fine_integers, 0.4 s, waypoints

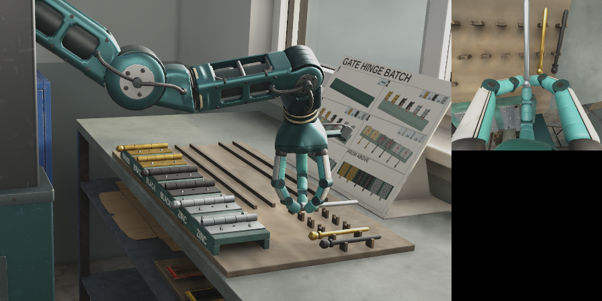R 0 -568 72, -18 -1 -98, -86 48 15, 10, tips 0 -13 151, 11 7 151, -11 7 151. Base. Camera -1002 5 476, 89 -37 -26, -38 -93 5
39,-56807,7231,15189,-25635,-1272,954,0,-1301,15123,1143,660,15125,-1127,651,15076,0,0,0

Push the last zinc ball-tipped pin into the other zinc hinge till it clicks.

828,-49569,8231,14668,-24917,-1794,2781,0,1606,13118,-2263,-1343,12019,2177,-1252,12172,2,0,-9
